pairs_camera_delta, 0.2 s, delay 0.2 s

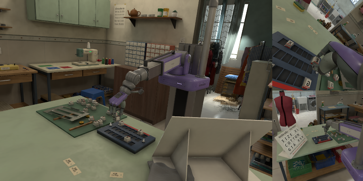R -104 143 1011, -8 96 28, -71 14 -69, 3, tips 15 31 122, 16 65 123, 7 33 76, -8 29 69, -17 31 61. Base. Camera 518, 8 -96 -27

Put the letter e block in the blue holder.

position x=+20 y=+53 z=-58 rotation rx=-0.1 ry=-6.1 rz=-1.7 grip=-3 thumb thumb_x=+1 thumb_y=+5 thumb_z=-1 index index_x=+1 index_y=-5 index_z=-1 middle middle_x=+0 middle_y=+0 middle_z=+0 ring ring_x=+0 ring_y=+0 ring_z=-1 little little_x=+0 little_y=+0 little_z=+1 | base forward=+0 left=+0 turn_left=+0.0
